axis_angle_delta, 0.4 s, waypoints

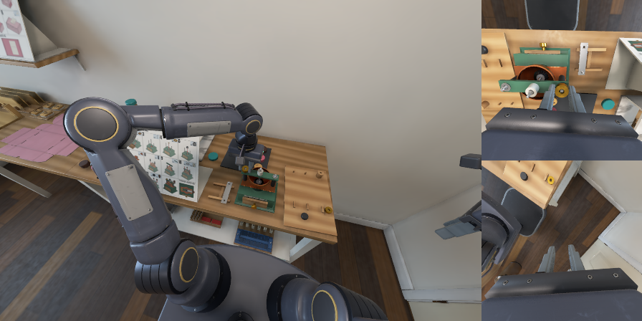R 273 -409 281, 0 0 -100, 64 -77 0, 26. L 414 92 171, 1 0 -100, 7 100 0, 26. Base. Camera 47 18 657, 63 16 -76, 24 -97 0

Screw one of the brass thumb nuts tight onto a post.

right position: 0.0 0.0 0.0
left position: 0.0 0.0 -0.1; rotation: 0.00 0.00 -1.00 15.9; gripper: 4.1
